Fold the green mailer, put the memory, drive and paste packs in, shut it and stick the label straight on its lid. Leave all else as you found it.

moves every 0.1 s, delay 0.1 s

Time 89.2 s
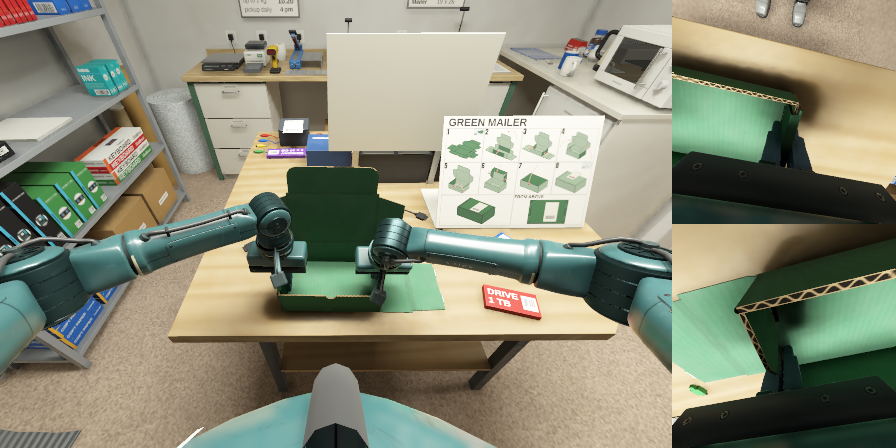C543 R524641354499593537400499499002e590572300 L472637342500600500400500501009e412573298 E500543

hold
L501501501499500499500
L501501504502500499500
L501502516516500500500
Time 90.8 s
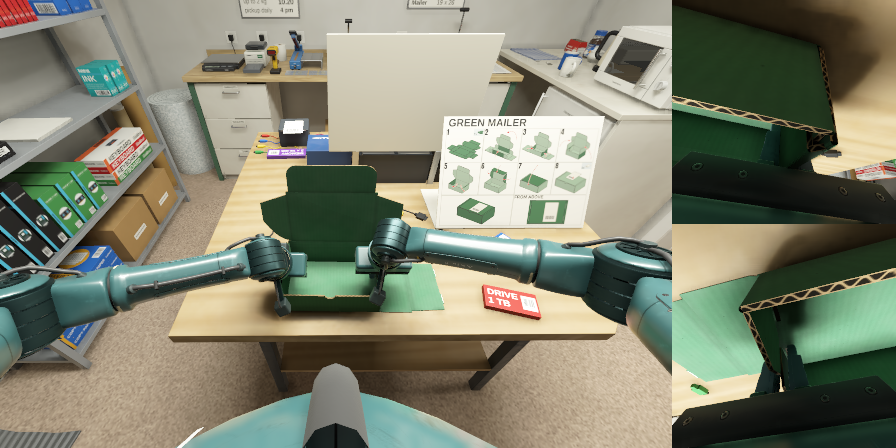C543 R524641355500593537400500500011e589572300 L472639357501583555400501502011e407579293 E500543

L497523501
L497523501
hold
hold
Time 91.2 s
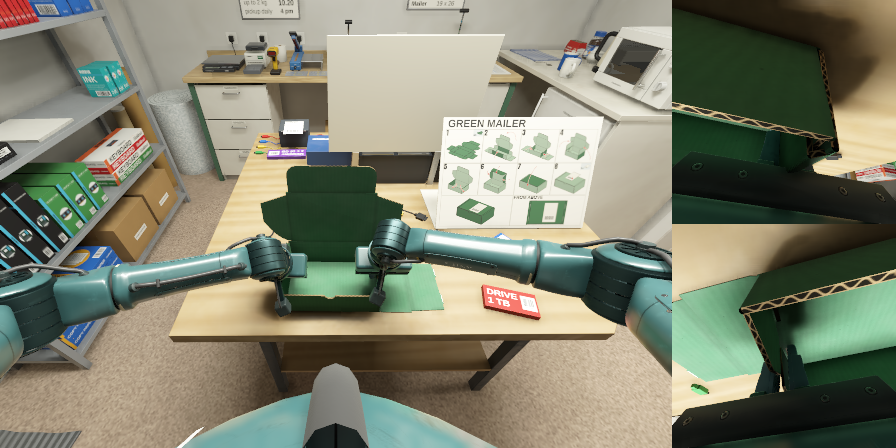C543 R524641355500593538400500500012e589573301 L472640358502584554400501502011e407578294 E500543

hold
hold
hold
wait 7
L497521503502500501503
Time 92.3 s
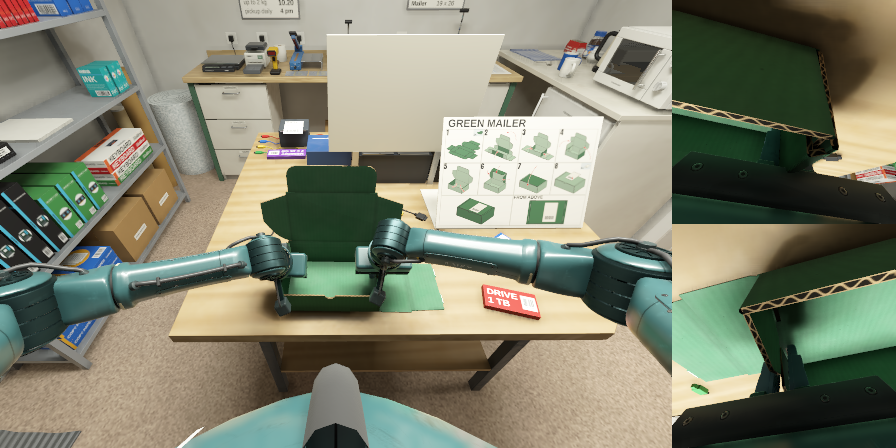C543 R524641355500593538400500500012e589572301 L472640357502585553400501502011e407578294 E500543

hold
hold
hold
L497520503
L497515503
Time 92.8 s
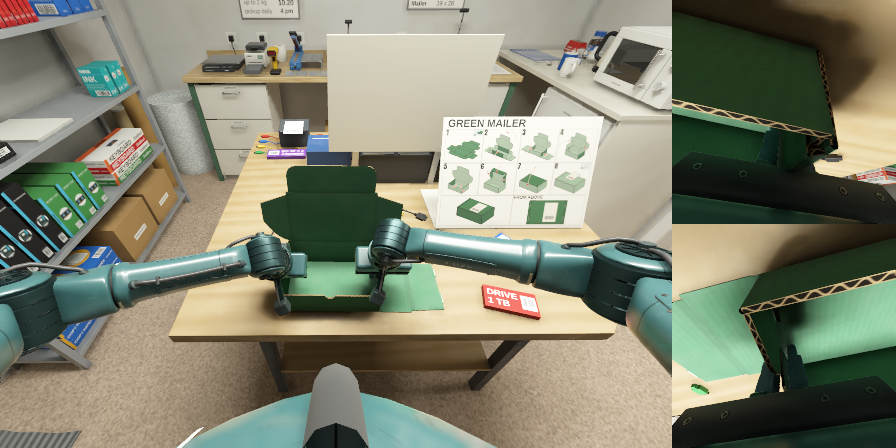C543 R524641355500593538400500500012e589572301 L472640357502585552400501502014e407578294 E500543

L497511503
L497510503
hold
hold
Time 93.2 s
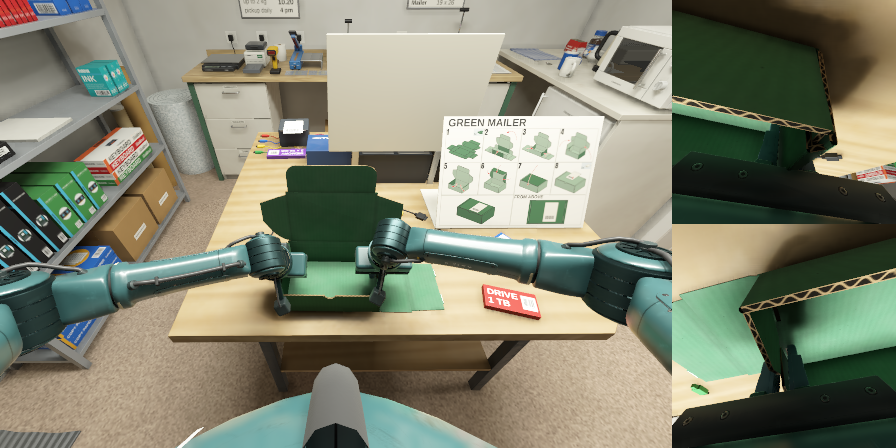C543 R524641355500593537400500500012e589572300 L472640357502585553400501502014e407578293 E500543

hold
R501513499498500500509
hold
R501513499498500499500
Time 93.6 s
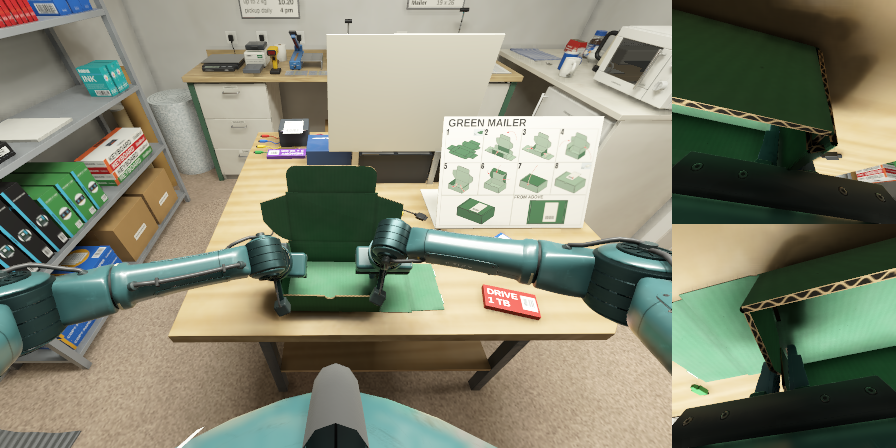C543 R524641355499593537400499500017e589572300 L472640357502584554400501502014e407578293 E500543

hold
R503503498
R503485494
R501466493
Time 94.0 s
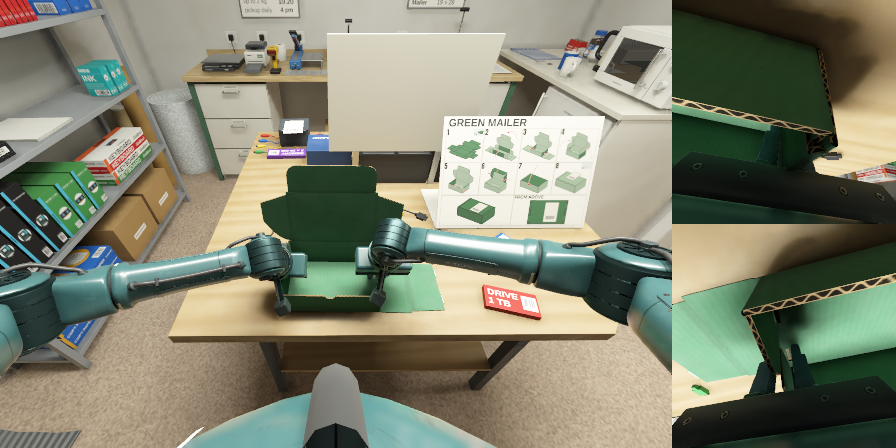C543 R525640353500593536400500500021e590572300 L472640357502585553400501502014e407578293 E500543

R499456493
R505461486498509502480
R517470476495526505500
R531483475492537507500
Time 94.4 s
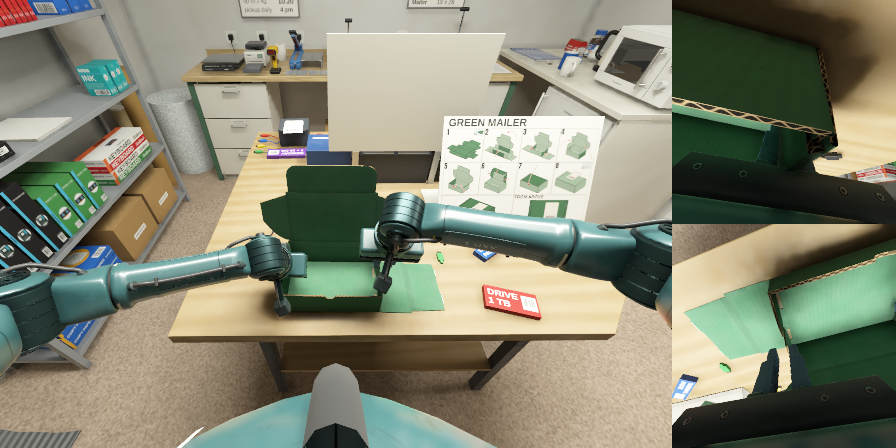C543 R528621345503594533402497518006e597564299 L472640357502584554400501502014e407578293 E500543

R542494484492541507500
R549502493492542507500
R551507498492541507500
R548512503492541508500
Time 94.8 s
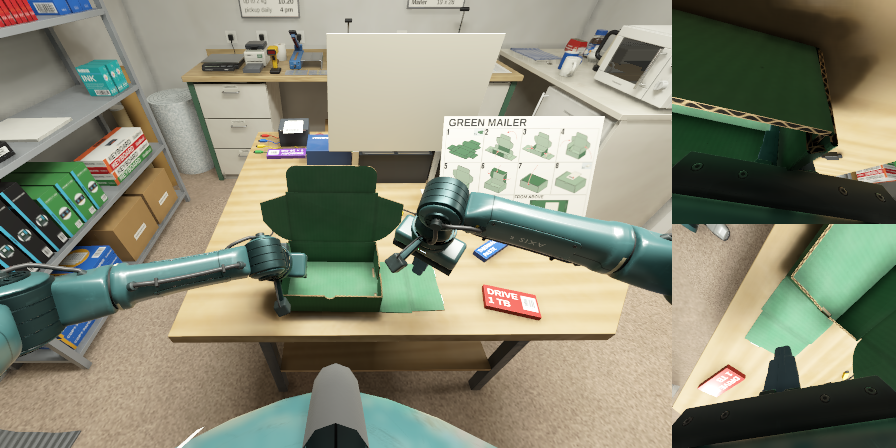C543 R548620340508598518431492572000e608565291 L472640357502584554400501502014e407578293 E500543

R543519508492541508500
R536528512492541507500
R528536516492541507500
R518530515494531506500
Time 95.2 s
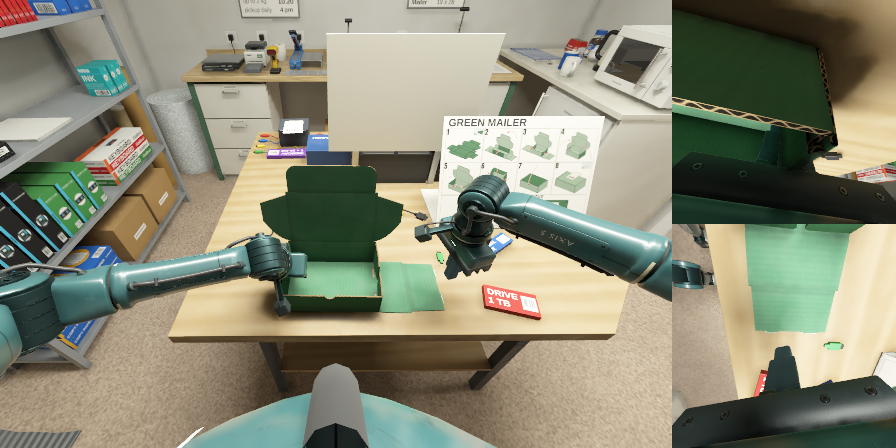C543 R563629344504600504481497598000e612567286 L472640357502584554400501502014e407578293 E500543

R508515508498514502500
R501504503500503500500
hold
hold
hold
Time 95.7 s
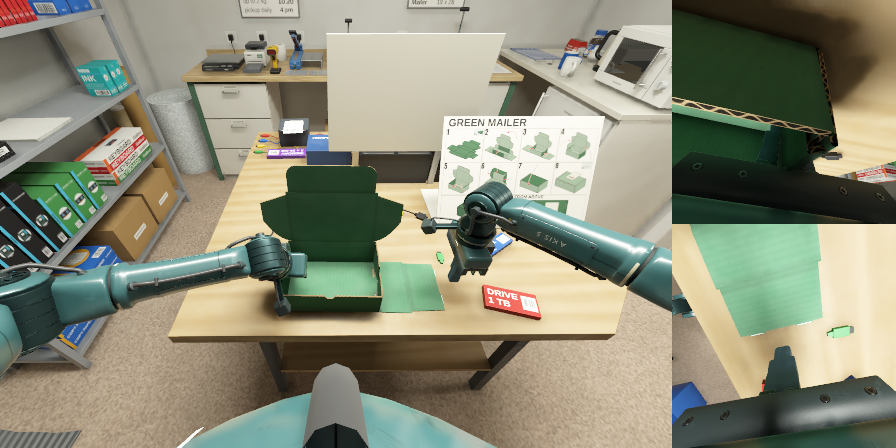C543 R567635347500600500501500600000e610570286 L472640357502584553400501502014e407578293 E500543

hold
R499502502
hold
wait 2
R496511501
